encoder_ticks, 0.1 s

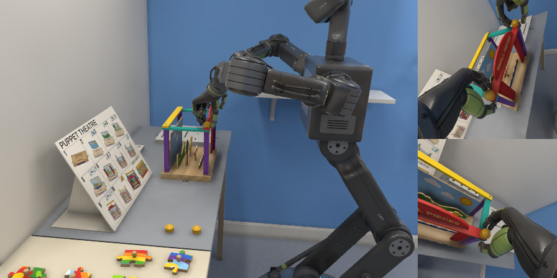R joints 124 64 -122 130 63 -72 82, 438 -259 1026, 0 0 -100, 98 -21 0, 37, tips 15 21 124, 24 73 125, 6 73 125, -10 40 66, -21 40 59. L joints 106 33 -102 116 74 -54 48, 441 9 1026, 0 0 -100, -72 69 0, 38, tips 15 -20 124, 24 -73 126, 7 -73 126, -10 -40 66, -22 -39 59. Torso joints 430. Base. Camera 302 1310 1413, 10 -94 -32, -99 -11 2
3463,2774,660,3529,2770,1227,2986,37,15,21,124,24,73,125,6,73,125,-10,40,66,-21,40,59,3255,2426,890,3369,2891,1438,2590,38,15,-20,124,24,-73,126,7,-73,126,-10,-40,66,-22,-39,59,430,0,0,2048

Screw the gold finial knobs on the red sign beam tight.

3459,2852,668,3502,2839,1365,2675,37,15,21,124,24,73,125,6,73,125,-10,40,66,-21,39,59,3268,2371,889,3395,2793,1292,2904,38,15,-20,124,24,-73,126,6,-73,126,-10,-40,66,-21,-39,59,430,0,0,2048
